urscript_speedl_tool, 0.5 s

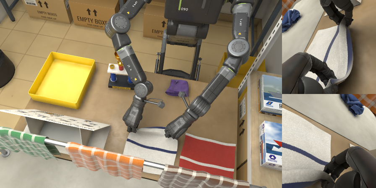R -18 1129 524, -1 100 -2, -49 -2 -87, 0, tips 17 41 122, 24 58 125, 5 55 124, -10 43 56, -22 42 51. L 163 1129 495, -1 100 -1, 86 2 51, 0, tips 20 -43 122, 25 -59 126, 9 -56 125, -10 -43 56, -22 -42 51. Base. Camera 1173, 1 84 54, 100 -1 0

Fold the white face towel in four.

speedl(in_tool([0.000, 0.000, 0.000, 0.00, 0.00, 0.00]), a=5) # right
rq_move(255) # right
set_thumb([0.000, 0.000, 0.000]) # right
set_index([0.000, 0.000, 0.000]) # right
set_middle([0.000, 0.000, 0.000]) # right
set_ring([0.000, 0.000, 0.000]) # right
set_little([0.000, 0.000, 0.000]) # right
speedl(in_tool([0.001, -0.001, -0.001, 0.00, 0.00, 0.00]), a=5) # left
rq_move(255) # left
set_thumb([0.000, 0.000, 0.000]) # left
set_index([0.000, 0.000, 0.000]) # left
set_middle([0.000, 0.000, 0.000]) # left
set_ring([0.000, 0.000, 0.000]) # left
set_little([0.000, 0.000, 0.000]) # left
set_base([0.000, 0.000, 0.000])
